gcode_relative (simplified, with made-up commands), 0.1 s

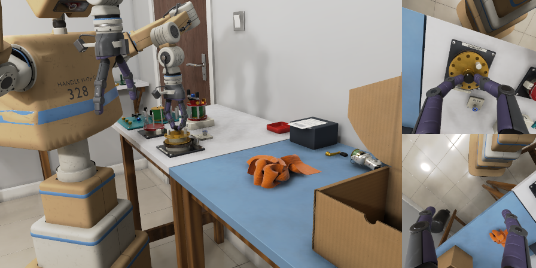R 335 -235 1083, 0 0 -100, 0 100 0, 126, tips 0 -74 146, 0 74 147. L 303 177 907, 0 0 -100, -90 43 0, 15, tips 0 16 145, 0 -16 146. Base. Camera 769 -939 1236, -31 91 -29, 95 31 -5

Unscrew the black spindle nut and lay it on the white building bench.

T2 G91 G1 X0.0 Y0.0 Z0.0 A0.0 B0.1 C-0.3 S0.2
T2 M100 (thumb) 0.0 4.2 3.6
T2 M100 (index) 0.0 -6.8 5.4
